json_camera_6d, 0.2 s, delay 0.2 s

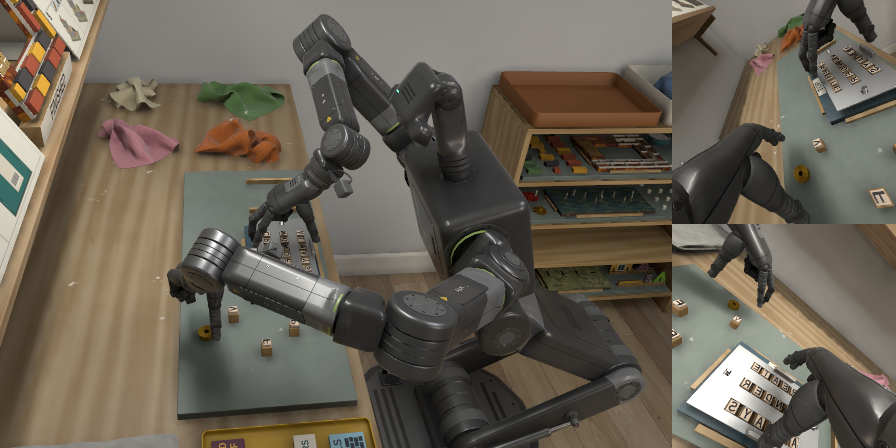R -98 28 1324, -8 81 58, -98 3 -18, 96, tips 15 -12 123, 24 106 124, 6 107 125, -10 40 72, -21 39 66. L -223 148 1155, -8 81 58, 43 55 -71, 96, tips 15 12 123, 24 -104 125, 6 -106 125, -10 -40 66, -22 -39 60. Base. Camera 894, 8 -81 -58
{"right": {"position": [-0.098, 0.028, 1.324], "rotation": [0.162, 0.586, -0.794, -0.983, 0.030, -0.178], "gripper": 0.096, "thumb": [0.015, -0.012, 0.123], "index": [0.024, 0.106, 0.124], "middle": [0.006, 0.107, 0.125], "ring": [-0.010, 0.040, 0.072], "little": [-0.021, 0.039, 0.066]}, "left": {"position": [-0.223, 0.148, 1.155], "rotation": [0.900, -0.192, 0.390, 0.428, 0.554, -0.714], "gripper": 0.096, "thumb": [0.015, 0.012, 0.123], "index": [0.024, -0.104, 0.125], "middle": [0.006, -0.106, 0.125], "ring": [-0.010, -0.040, 0.066], "little": [-0.022, -0.039, 0.060]}, "base": [0.000, 0.000, 0.000]}

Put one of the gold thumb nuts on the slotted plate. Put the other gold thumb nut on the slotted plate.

{"right": {"position": [-0.095, 0.030, 1.315], "rotation": [0.255, 0.586, -0.769, -0.964, 0.088, -0.253], "gripper": 0.084, "thumb": [0.015, -0.002, 0.124], "index": [0.024, 0.091, 0.125], "middle": [0.007, 0.096, 0.125], "ring": [-0.010, 0.040, 0.066], "little": [-0.021, 0.039, 0.060]}, "left": {"position": [-0.223, 0.148, 1.155], "rotation": [0.900, -0.192, 0.390, 0.428, 0.554, -0.714], "gripper": 0.086, "thumb": [0.015, 0.002, 0.125], "index": [0.024, -0.094, 0.125], "middle": [0.006, -0.096, 0.125], "ring": [-0.010, -0.040, 0.066], "little": [-0.021, -0.039, 0.059]}, "base": [0.000, 0.000, 0.000]}
